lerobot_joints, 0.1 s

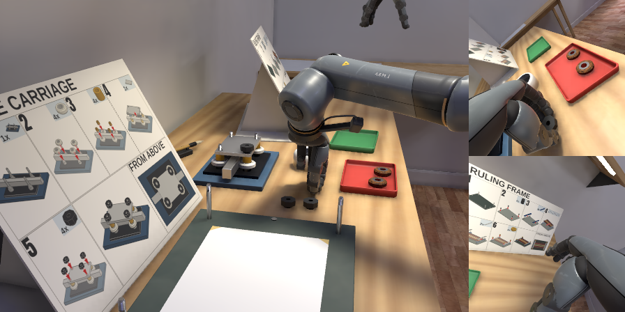R joints 38 53 -32 133 40 -98 62, 529 -144 293, 0 0 -100, 100 0 0, 96, tips 17 -13 122, 29 106 123, 6 107 125, -18 107 121. L joints -19 47 8 112 79 -73 -61, 388 377 20, -1 1 -100, -46 89 1, 24, tips 17 -26 123, 25 -66 125, 6 -65 125, -13 -40 67. Torso joints 702. Camera -95 1139 395, 64 -69 -34, -74 -68 0
{"right_j1.pos": 38.2, "right_j2.pos": 52.8, "right_j3.pos": -32.5, "right_j4.pos": 132.6, "right_j5.pos": 40.2, "right_j6.pos": -98.1, "right_j7.pos": 61.6, "right_grip.pos": 100, "right_thumb_x.pos": 16.8, "right_thumb_y.pos": -12.7, "right_thumb_z.pos": 121.9, "right_index_x.pos": 29.1, "right_index_y.pos": 106.0, "right_index_z.pos": 123.5, "right_middle_x.pos": 5.6, "right_middle_y.pos": 107.0, "right_middle_z.pos": 124.6, "right_ring_x.pos": -18.0, "right_ring_y.pos": 106.8, "right_ring_z.pos": 121.1, "left_j1.pos": -19.4, "left_j2.pos": 46.6, "left_j3.pos": 7.5, "left_j4.pos": 112.2, "left_j5.pos": 78.7, "left_j6.pos": -73.0, "left_j7.pos": -61.0, "left_grip.pos": 25, "left_thumb_x.pos": 17.2, "left_thumb_y.pos": -25.7, "left_thumb_z.pos": 123.3, "left_index_x.pos": 25.2, "left_index_y.pos": -66.1, "left_index_z.pos": 124.9, "left_middle_x.pos": 5.6, "left_middle_y.pos": -65.5, "left_middle_z.pos": 124.8, "left_ring_x.pos": -13.1, "left_ring_y.pos": -40.2, "left_ring_z.pos": 67.0, "t1.pos": 702.4}

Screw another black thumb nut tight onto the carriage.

{"right_j1.pos": 38.2, "right_j2.pos": 52.8, "right_j3.pos": -32.5, "right_j4.pos": 132.6, "right_j5.pos": 40.2, "right_j6.pos": -98.1, "right_j7.pos": 61.6, "right_grip.pos": 100, "right_thumb_x.pos": 16.8, "right_thumb_y.pos": -12.7, "right_thumb_z.pos": 121.9, "right_index_x.pos": 29.1, "right_index_y.pos": 105.9, "right_index_z.pos": 123.5, "right_middle_x.pos": 5.6, "right_middle_y.pos": 107.0, "right_middle_z.pos": 124.6, "right_ring_x.pos": -18.0, "right_ring_y.pos": 106.8, "right_ring_z.pos": 121.1, "left_j1.pos": -19.3, "left_j2.pos": 46.6, "left_j3.pos": 7.5, "left_j4.pos": 112.2, "left_j5.pos": 78.7, "left_j6.pos": -73.1, "left_j7.pos": -61.0, "left_grip.pos": 8, "left_thumb_x.pos": 17.7, "left_thumb_y.pos": -32.8, "left_thumb_z.pos": 121.8, "left_index_x.pos": 25.3, "left_index_y.pos": -62.2, "left_index_z.pos": 123.4, "left_middle_x.pos": 5.6, "left_middle_y.pos": -62.6, "left_middle_z.pos": 123.3, "left_ring_x.pos": -13.1, "left_ring_y.pos": -40.2, "left_ring_z.pos": 64.9, "t1.pos": 702.4}
